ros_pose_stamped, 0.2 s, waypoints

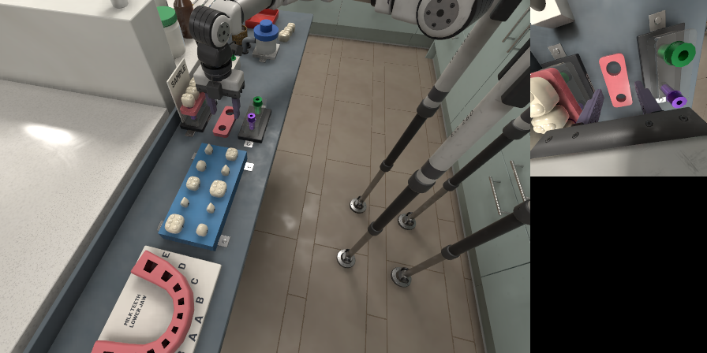R 681 217 906, 0 0 -100, -99 -12 0, 56. Base. Camera 378 669 1403, 21 -50 -84, -93 -37 -1
pose: {position: {x: 0.6808, y: 0.2167, z: 0.9062}, orientation: {x: -0.748, y: 0.664, z: 0.001, w: 0.002}}
gripper: {position: 0.0561}
base: {forward: 0.0000, left: 0.0000, turn_left: 0.000}

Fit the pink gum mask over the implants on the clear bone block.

pose: {position: {x: 0.6808, y: 0.2166, z: 0.9019}, orientation: {x: -0.747, y: 0.665, z: 0.001, w: 0.002}}
